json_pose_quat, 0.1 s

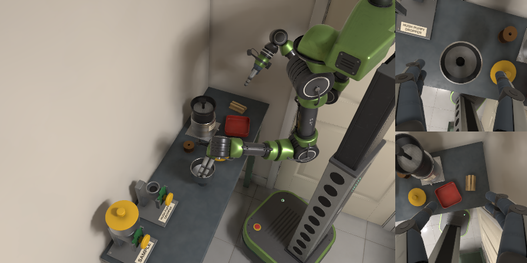R 482 -48 303, 33 9 -94, 27 -96 0, 90, tips 0 -54 146, 12 53 147, -12 53 147. L 340 414 178, 27 16 -95, 50 -87 0, 126, tips 0 75 145, 12 -74 146, -12 -74 147. Base. Camera -268 1051 1376, 48 -46 -75, -70 -71 -1
{"right": {"position": [0.482, -0.048, 0.303], "rotation": [0.024, -0.975, -0.136, -0.173], "gripper": 0.090, "thumb": [0.000, -0.054, 0.146], "index": [0.012, 0.053, 0.147], "middle": [-0.012, 0.053, 0.147]}, "left": {"position": [0.340, 0.414, 0.178], "rotation": [0.041, -0.954, -0.253, -0.154], "gripper": 0.126, "thumb": [0.000, 0.075, 0.145], "index": [0.012, -0.074, 0.146], "middle": [-0.012, -0.074, 0.147]}, "base": [0.000, 0.000, 0.000]}

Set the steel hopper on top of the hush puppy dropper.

{"right": {"position": [0.482, -0.049, 0.303], "index": [0.012, 0.053, 0.146]}, "left": {"position": [0.341, 0.415, 0.175], "thumb": [0.000, 0.073, 0.145], "index": [0.012, -0.072, 0.146], "middle": [-0.012, -0.072, 0.147]}}
